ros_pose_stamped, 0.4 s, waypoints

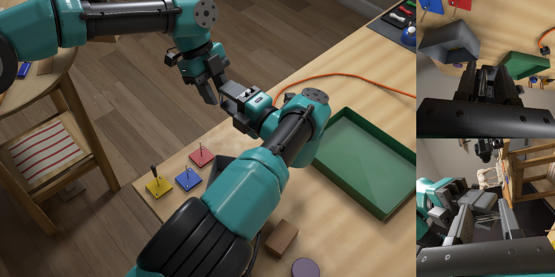R 778 63 173, 0 100 -4, 0 -4 -100, 40. L 765 90 170, -1 -50 -87, 100 0 -1, 30. Camera 362 -369 810, 38 47 -79, 73 -68 -6
right_pose: {position: {x: 0.7785, y: 0.0634, z: 0.1729}, orientation: {x: -0.722, y: 0.002, z: 0.002, w: 0.692}}
right_gripper: {position: 0.0395}
left_pose: {position: {x: 0.7651, y: 0.0898, z: 0.1704}, orientation: {x: 0.683, y: 0.683, z: -0.185, w: 0.180}}
left_gripper: {position: 0.0298}

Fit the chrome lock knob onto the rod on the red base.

right_pose: {position: {x: 0.7785, y: 0.0634, z: 0.1730}, orientation: {x: -0.722, y: 0.002, z: 0.002, w: 0.692}}
right_gripper: {position: 0.0328}
left_gripper: {position: 0.0000}
